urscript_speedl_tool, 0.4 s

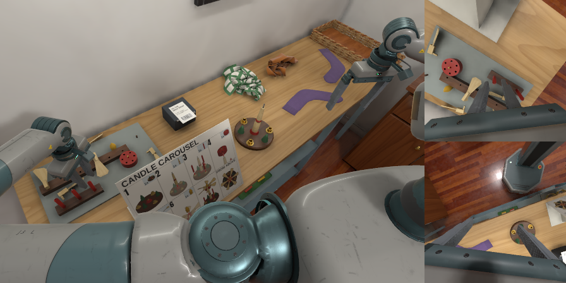R 527 559 605, 0 100 0, -98 0 -18, 128. L -365 764 378, 0 100 0, -21 0 -98, 36. Base. Camera 885, 7 80 59, 100 -9 0

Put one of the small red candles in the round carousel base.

speedl(in_tool([0.000, 0.000, 0.000, 0.00, 0.00, 0.00]), a=5) # right
rq_move(0) # right
speedl(in_tool([-0.005, -0.007, 0.083, 0.00, 0.00, 0.00]), a=5) # left
rq_move(184) # left
set_base([0.000, 0.000, 0.000])
